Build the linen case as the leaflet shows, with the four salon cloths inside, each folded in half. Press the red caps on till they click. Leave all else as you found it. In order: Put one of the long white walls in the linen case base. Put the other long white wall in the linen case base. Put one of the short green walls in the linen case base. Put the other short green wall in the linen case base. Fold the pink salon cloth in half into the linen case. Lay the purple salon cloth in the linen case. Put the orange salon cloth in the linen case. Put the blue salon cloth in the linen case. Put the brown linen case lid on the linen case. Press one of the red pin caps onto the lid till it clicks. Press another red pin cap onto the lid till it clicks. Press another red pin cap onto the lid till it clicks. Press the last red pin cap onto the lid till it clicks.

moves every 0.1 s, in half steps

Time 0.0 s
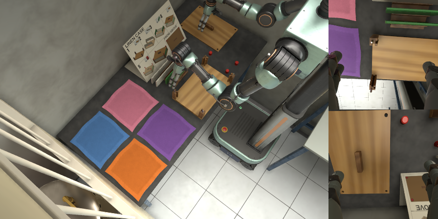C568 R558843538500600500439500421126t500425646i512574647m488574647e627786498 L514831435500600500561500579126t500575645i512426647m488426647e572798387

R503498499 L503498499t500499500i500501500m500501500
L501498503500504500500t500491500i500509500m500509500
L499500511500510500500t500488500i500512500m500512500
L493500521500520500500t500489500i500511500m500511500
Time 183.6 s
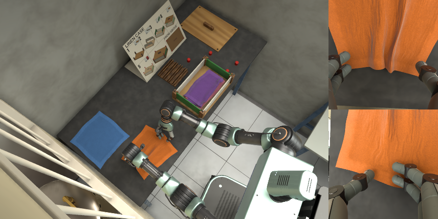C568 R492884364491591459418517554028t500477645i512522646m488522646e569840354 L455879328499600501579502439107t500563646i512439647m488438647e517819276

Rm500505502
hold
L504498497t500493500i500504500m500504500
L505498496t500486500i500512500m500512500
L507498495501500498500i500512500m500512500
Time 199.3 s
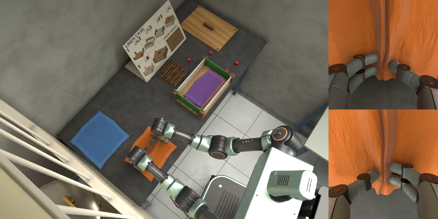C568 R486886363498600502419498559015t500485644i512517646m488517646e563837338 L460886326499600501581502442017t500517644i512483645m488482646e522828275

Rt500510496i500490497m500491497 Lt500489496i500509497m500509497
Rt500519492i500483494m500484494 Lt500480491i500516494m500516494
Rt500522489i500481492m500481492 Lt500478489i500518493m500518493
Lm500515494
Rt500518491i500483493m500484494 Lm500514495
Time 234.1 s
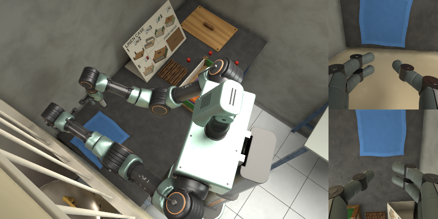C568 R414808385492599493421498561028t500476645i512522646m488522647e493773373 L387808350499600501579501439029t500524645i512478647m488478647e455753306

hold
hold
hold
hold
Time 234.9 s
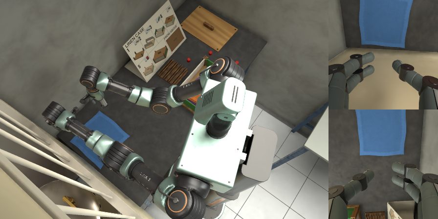C568 R414808386492599493421498561028t500476645i512522646m488522647e493773373 L387808350499600501579501439029t500524645i512478647m488478647e455753307

R501510498e495508504 L502510496e494502499
R501520498e495520504 L502520496e494514499
R501530498e495530504 L502528496e496526500
R503536499e496534503 L504534497e496532500
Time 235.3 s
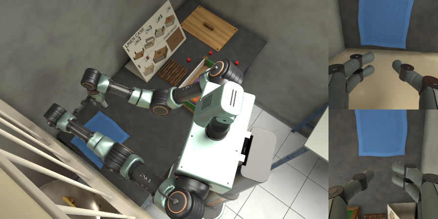C568 R413813385492599493421498561028t500476645i512522646m488522647e493777373 L387813350499600501579501439029t500524645i512478647m488478647e455756307

R503544499e498540504 L505544498e496536500
R503550499e498542504 L505552498e496538500
R503550499e498542504 L505550498e496536500
R503544499e498540504 L504542497e496534500
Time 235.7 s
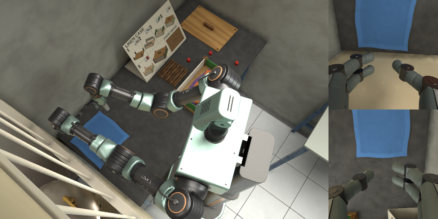C568 R414824385492599493421498561028t500476645i512522646m488522647e493786373 L387824350499600501579501439029t500524645i512478647m488478647e455765306

R503540499e496540503 L504540497e496534500
R503540499e496540503 L504540497e496536500
R503540499e496540503 L504540497e496536500
R503544499e496542503 L504542497e496536500
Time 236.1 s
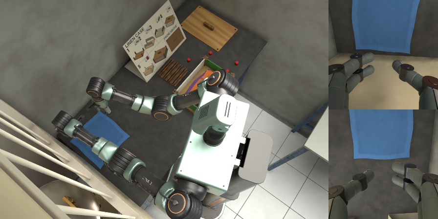C568 R414832385492599493421498561028t500476645i512522646m488522647e494795373 L387832350499600501579501439029t500524645i512478647m488478647e455774306

R503540499e496540503 L504540497e496536500
R503542499e496540503 L504540497e496536500
R503540499e496540503 L504540497e496536500
R503540499e496540503 L505540498e496536500
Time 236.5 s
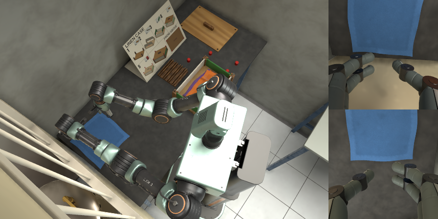C568 R414842385492599493421498561028t500476645i512522646m488522647e494804373 L387842350499600501579501439029t500524645i512478647m488478647e455783306

R503540499e496540503 L504540500e496534500
R503540499e496540503 L504540500e496536500
R503542499e496540503 L504542497e496536500
R503540499e496540503 L504540497e496536500
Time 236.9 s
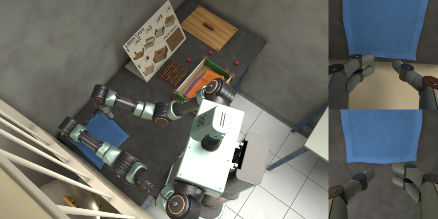C568 R414850385492599493421498561028t500476645i512522646m488522647e494813373 L387849350499600501579501439029t500524645i512478647m488478647e455792306

R503542499e496540503 L504542497e496536500
R503538499e496540503 L504536497e496536500
R503540499e496540503 L504538497e496536500
R503538499e496538503 L503538499e496536500
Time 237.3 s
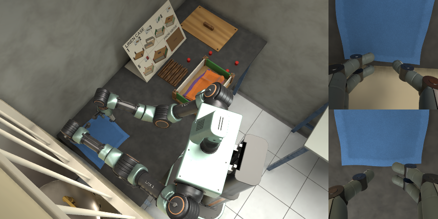C568 R414858385492599493421498561028t500476645i512522646m488522647e494822373 L387858350499600501579501439029t500524645i512478647m488478647e455801306

R501542498e496540503 L504542497e496536500
R501544498e496542503 L504542497e496538500
R503544499e498542504 L504544497e496538500
R503540499e498540504 L503542499e496536500
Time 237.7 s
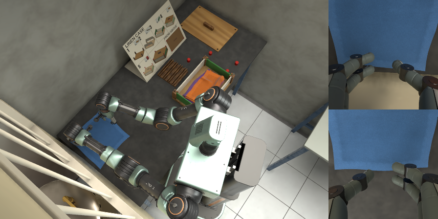C568 R414869385492599493421498561028t500476645i512522646m488522647e493831373 L387869350499600501579501439029t500524645i512478647m488478647e455810306

R503540499e496540503 L503540499e496536500
R503538499e496540503 L504536497e496538500
R503534499e496538503 L504532497e497538501
R503526499e494534503 L505526498e497532501
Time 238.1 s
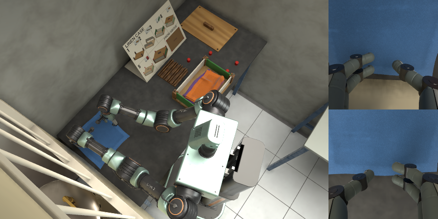C568 R414877385492599493421498561028t500476645i512522646m488522647e493840373 L387877350499600501579501439029t500524645i512478647m488478647e455819306

R500514500e494520503 L504516500e497518501
hold
R503500499
L504498497
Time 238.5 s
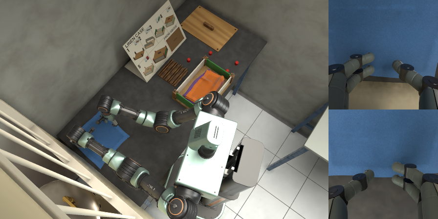C568 R414878385492599493421498561028t500476645i512522646m488522647e493843373 L387878350499600501579501439029t500524645i512478647m488478647e455822307

hold
hold
Rt500498500i500503500m500503500 Lt500502500i500498500m500497500
R503502499t500489500i500511500m500511500 L501502498t500511500i500489500m500489500
R504504497 L501504498
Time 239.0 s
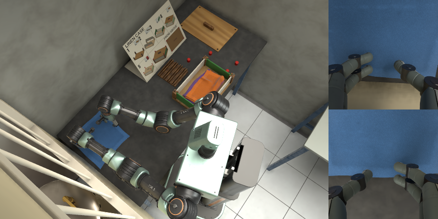C568 R414879385492599493421498561039t500471646i512528647m488527647e493843373 L387879350499600501579501439039t500529646i512473647m488473647e455822307

R504508497t500492500 L501506498t500508500
R502506496 L501508498
R504508497 L501508498
R504506497502500501500 L501508498
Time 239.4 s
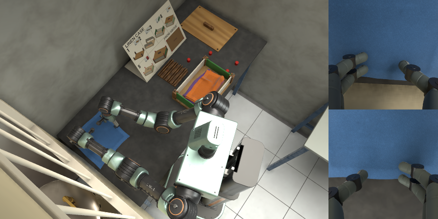C568 R414880385492599493421498561050t500466646i512533647m488533647e494843373 L386880350499600501579501439050t500534645i512467647m488467647e454821306

R504508497 L501506498
R502506496 L502506496
R503508499 L502506496
R503508499 L504510497
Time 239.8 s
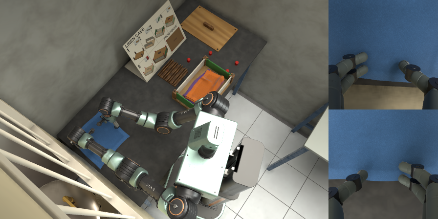C568 R414882385492599493421498561050t500466645i512533647m488533647e494844372 L386882350499600501579501439050t500534645i512467647m488467647e454820306

R502510501 L503510499
R500508500 L503508499
R503508499 L504508497
R503506499 L506508497
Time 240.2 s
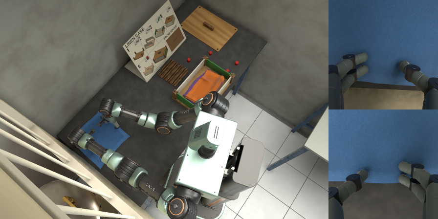C568 R414884385492599493421498561050t500466645i512533647m488533647e495845372 L386885350499600501579501439050t500534645i512467647m488467647e453819306

R503506499 L506506497
R503506499 L504504497
R503506499 L503504499
hold
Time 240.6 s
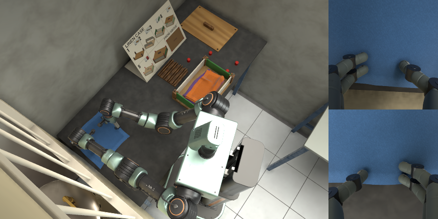C568 R414886385492599493421497561050t500466645i512533647m488533647e495845372 L386886350499600501579501439050t500535645i512467647m488467646e453819306

R502504501 L504502497
hold
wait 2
Rt500505500i500495500m500495500 Lt500495500i500505500m500505500
hold
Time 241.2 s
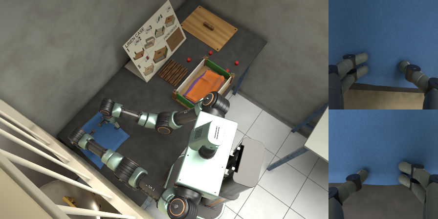C568 R414886385492599493421497561049t500466645i512532647m488533646e495845372 L386886350499600501579501439050t500534646i512467647m488468646e453818306

Ri500495500 Li500505500
Rt500500499i500497500m500495500 Lt500498500i500501500m500501500
Rt500501500i500499500m500499500 Lt500489497i500508498m500508498
Rt500512497i500493498m500491498 Lt500478494i500516496m500515496
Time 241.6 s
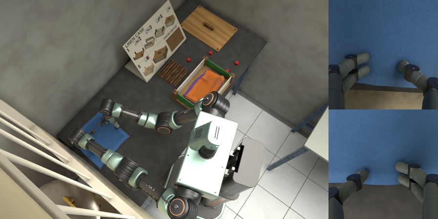C568 R414886385492599493421497561046t500467645i512528647m488532647e495845372 L386886350499600501579501439045t500532646i512470647m488470646e453818306

Rt500522494i500485496m500484496 Lt500472490i500522494m500521494
Rt500529490i500480494m500478494 Lt500480493m500517496
Rt500520493 Lt500493499i500509499m500509499
Rt500508499i500492499m500490499 Lt500502503i500502501m500501502
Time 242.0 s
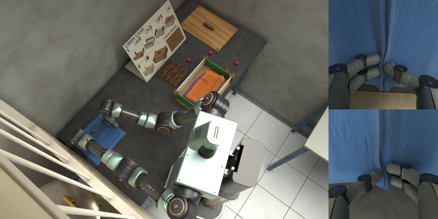C568 R414886385492599493421497561005t500491638i512511642m488515642e495845372 L386886350499600501579501439004t500509639i512487643m488488642e453819306

Rt500498503i500499502m500498501 Lt500504504i500500502m500499502
Rt500496504i500501503m500500502 Lt500504504i500499502m500498502
Rt500495503i500501502m500501501 Lt500504503
Rt500495503i500502502m500501501 L504500497t500503502i500499501
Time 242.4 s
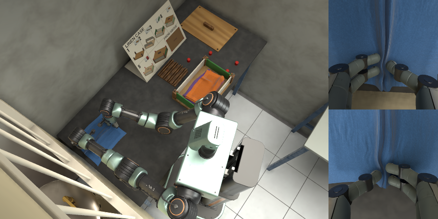C568 R414886385492599493421497561008t500488642i512512644m488515644e495845372 L386886350499600501579501439009t500513643i512487645m488487645e453819306

Rm500502501 Lm500499501
Rt500497502i500502502m500502502 Lt500503501
Rt500500501i500499501m500500501 Lt500500501i500500501m500500501
Rt500509497i500492498m500493499 Lt500492497i500507498m500506498
Rt500518492i500484494m500486495 Lt500483492i500514495m500513495
Rt500522489i500482492m500483493 Lt500479489i500517493m500517493
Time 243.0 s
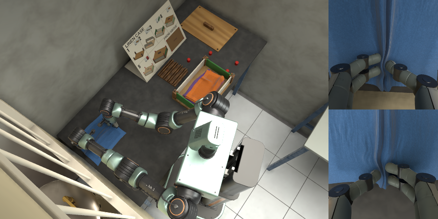C568 R414886385492599493421497561007t500488643i512511645m488514645e495845372 L386886350499600501579501439006t500512643i512489645m488489645e453818306

Ri500483493m500484493 Lt500481490i500516493
R504500497m500484493 Li500516493m500515494
Lt500481490
Rt500520490i500484493
Li500516493
Lm500515493
Rt500520489m500484493
Ri500483492
R503496499 L506494497
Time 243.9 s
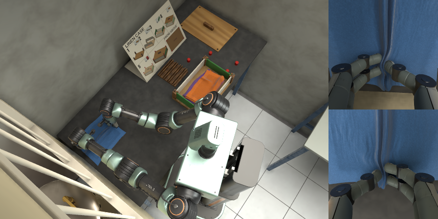C568 R414886385492599493421497561003t500490643i512509645m488512645e495845372 L386886350499600501579501439002t500509643i512490645m488491644e453819306

R503488499e498484504 L506486497e500488500
R501476498e498472504 L504476497e498472499
R501466498e498462504 L504462497e497456501
R503458499e498458504 L505456498i500516493e498456499
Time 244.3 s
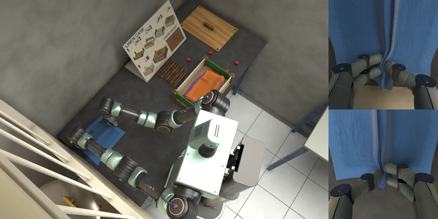C568 R414881385492599493421498561003t500490643i512509645m488511645e495841372 L386881350499600501579501439002t500509643i512490645m488491644e453815306

R503450499e496454503 L504448497e500456500
R503446499e496454503 L504446497e500458500
R500450500e496454503 L504450497m500516493e498456499
R503458499e498458504 L505460498e497454501
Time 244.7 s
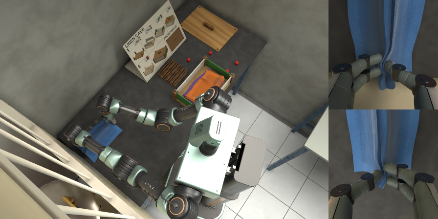C568 R414872385492599493421497561003t500490643i512510645m488511645e495832372 L386872350499600501579502439002t500509643i512490645m488491644e454808306

R503460499e498458504 L504460497e497454501
R503460499e498458504 L504458497e497454501
R503460499e498456504 L504458497t500480489e498454499
R503458499e498456504 L505458496i500516492e498454499
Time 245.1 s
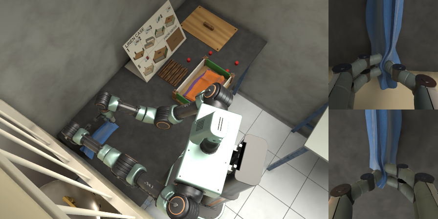C568 R414863385492599493421498561003t500490643i512510645m488511645e495824372 L386863350499600501579501439002t500510643i512491645m488491645e454800306

R503458499e498456504 L504456497e497452501
R502458501e498456504 L504456497e497452501
R503458499e498456504 L505458498e497452501
R503458499e498456504 L505458498e497452501
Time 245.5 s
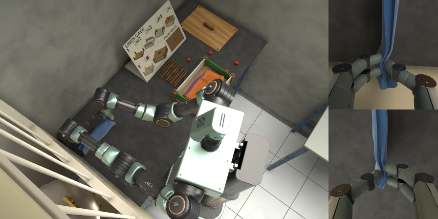C568 R414856385492599493421497561003t500490643i512510645m488511645e495816372 L386856350499600501579501439002t500510643i512491645m488491645e454791306

R503458499e498456504 L504458497e497454501
R503458499e498456504 L504456497e497454501
R503458499e498456504 L505458496e498454499
R503458499e498456504 L505458496e497452501
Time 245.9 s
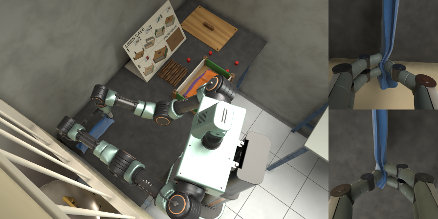C568 R414847385492599493421498561003t500490643i512510645m488511645e495808372 L386848350499600501579501439002t500510643i512491645m488491645e454783306

R503458499e498456504 L504458497e496452500
R503458499e498458504 L504458497e497452501
R503460499e498458504 L505460498e497454501
R503460499e498456504 L505458498e497454501
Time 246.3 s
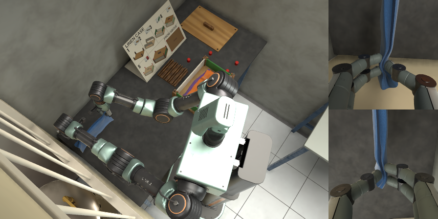C568 R414838385492599493421497561003t500490643i512510645m488511645e495800372 L386838350499600501579501439002t500510643i512491645m488491645e453775306

R503458499e497456505 L505456498e497452501
R503458499e497456505 L505456496e497454501
R503458499e497456505 L505456496e496452500
R503458499e498454504 L505458496e496450500
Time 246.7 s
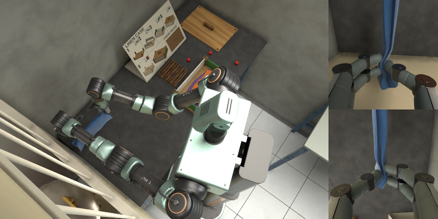C568 R414830385492599493421498561003t500490643i512510645m488511645e495791372 L386830350499600501579501439002t500510643i512491645m488491645e454767306

R503456499e498454504 L505456498e497450501
R503454499e497454505 L504454497e497450501
R503458499e497456505 L505456498e497452501
R503460499e497456505 L505460496e496452500
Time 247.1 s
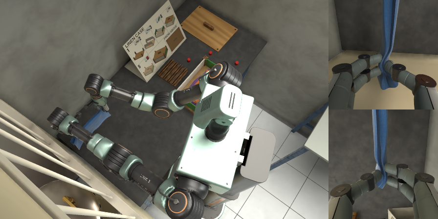C568 R414821385492599493421498561003t500490643i512510645m488511645e495783372 L386822350499600501579501439002t500510643i512491645m488491645e454758306

R503464499e498456504 L505462498e496450500
R503470499e500458504 L504470497e494448499
R503480499e500470504 L504478497e496460500
R503490499e498484504 L506488497e496478500
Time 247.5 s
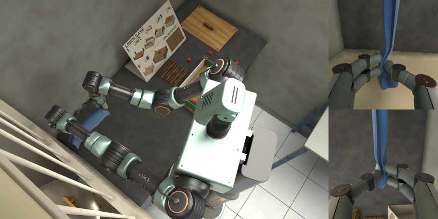C568 R414816385492599493421497561003t500490643i512510645m488511645e495776372 L386817350499600501579501439002t500510643i512491645m488491645e453750306

Re497494505 L506494497e497492501
Le498492499
hold
hold
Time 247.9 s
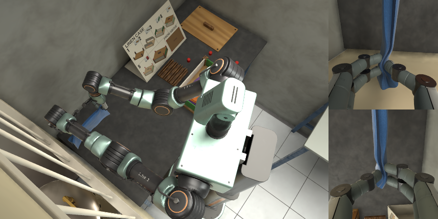C568 R414816385492599493421498561003t500490643i512510645m488511645e495775372 L386817350499600501579501439002t500510643i512491645m488491645e453750306

hold
hold
hold
hold
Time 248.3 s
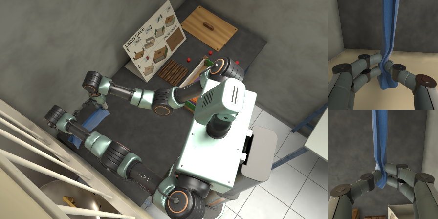C568 R414816385492599493421498561003t500490643i512510645m488511645e495775372 L386817350499600501579501439002t500510643i512491645m488491645e453750306

hold
hold
hold
hold
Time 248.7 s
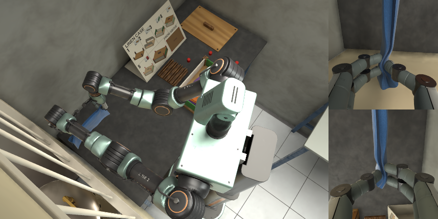C568 R414816385492599493421498561003t500490643i512510645m488511645e495775372 L386817350499600501579501439002t500510643i512491645m488491645e453750306

hold
hold
hold
hold
B499497497
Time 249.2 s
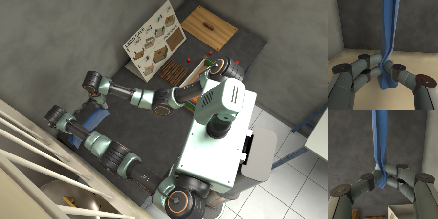C568 R414816385492599493421498561003t500490643i512510645m488511645e495775372 L386817350499600501579501439002t500510643i512491645m488491645e453750306

B494488488
B488474474
R510496507 L512494504499498502500 B481460461
B477451451
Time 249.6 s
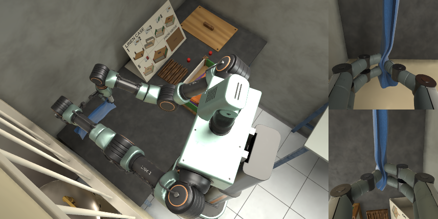C568 R424816398492600495425497566003t500490643i512510645m488511645e506775382 L393817366500600502575502434002t500509643i512491645m488491645e460750319

B472444444
B472443442
B473446446
B477453451
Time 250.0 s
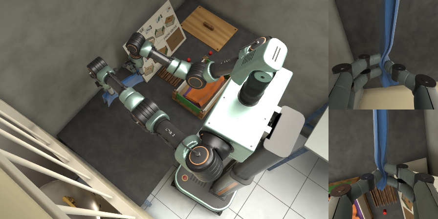C568 R461816438490599495436498577002t500490643i512509645m488511645e537775406 L426816411499600501564501423001t500509643i512491645m488491644e481751351

B481461460
B487474472
L496500491 B494487486
B499493496
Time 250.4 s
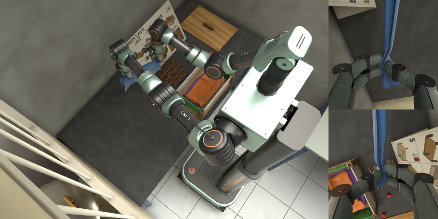C568 R482816454490599496443498582002t500490643i512509645m488511644e554775416 L444816430499600501557502418001t500509643i512491645m488491644e494750366

B500485500
B499470500
B499456499
B499444497
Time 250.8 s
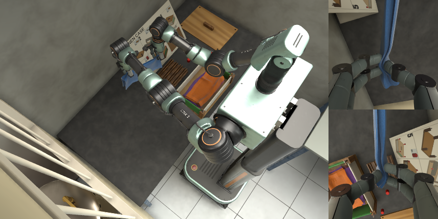C568 R483816457491600497443497582002t500490643i512509645m488511644e561775424 L445817433500600502557502418001t500509643i512491645m488491644e500750374

B498438496
B497433497
B498434498
B498437498
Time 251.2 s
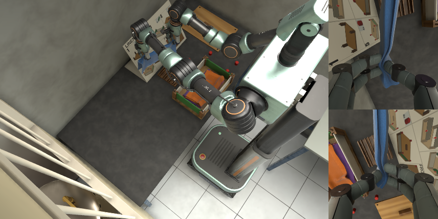C568 R506816484490599496444498583002t500490643i512509645m488511644e578775445 L468816460499600501557502418001t500509643i512491645m488491644e518750396

B499446497
B498455497
B499467498
B499479499
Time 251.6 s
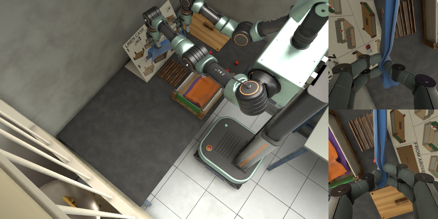C568 R519816500490599496445498583002t500490643i512509645m488511644e591775460 L481817476499600501556501417001t500509643i512491645m488491644e530750412

hold
hold
hold
hold
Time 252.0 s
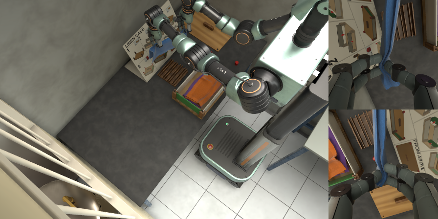C568 R519816500490599496445498583002t500490643i512509645m488511644e592775462 L481817476499600502556502417001t500509643i512491645m488491644e531750413

hold
hold
hold
hold
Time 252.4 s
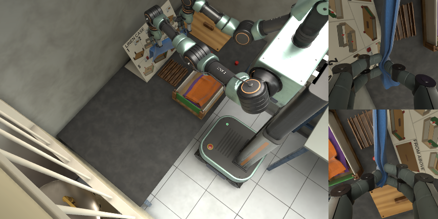C568 R520816501490599496445498583002t500490643i512509645m488511644e592775462 L482816477499600501556502417001t500509643i512491645m488491644e531750413

hold
hold
hold
hold
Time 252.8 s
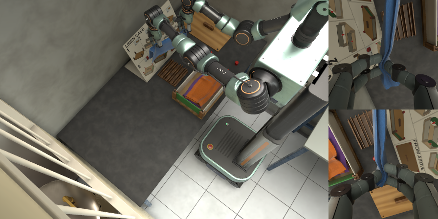C568 R519816500490599496445498583002t500490643i512509645m488511644e592775462 L481817477499600502556502417001t500509643i512491645m488491644e531750413

hold
hold
hold
hold
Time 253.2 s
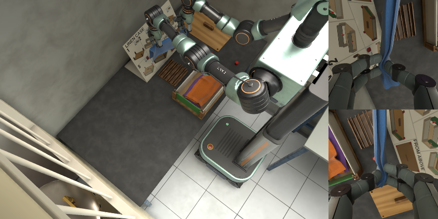C568 R519816500490599496445498583002t500490643i512509645m488511644e592775462 L481816477499600501556502417001t500509643i512491645m488491644e531750413

hold
hold
hold
hold
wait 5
